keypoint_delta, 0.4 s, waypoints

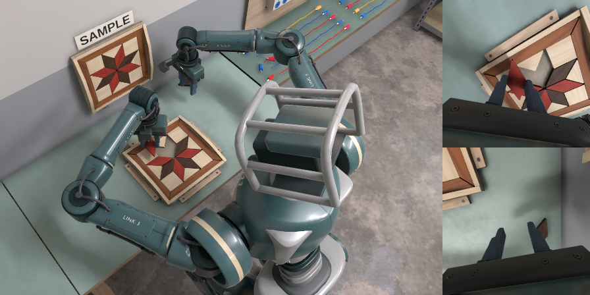R -51 990 879, 0 100 0, -68 0 73, 43. L -157 990 643, -1 100 -1, 100 1 -1, 33. Base. Camera 1051, 5 84 54, 100 -6 0

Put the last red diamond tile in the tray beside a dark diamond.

R502512563502499500503499501 L553509519494499500509500503 B500500500
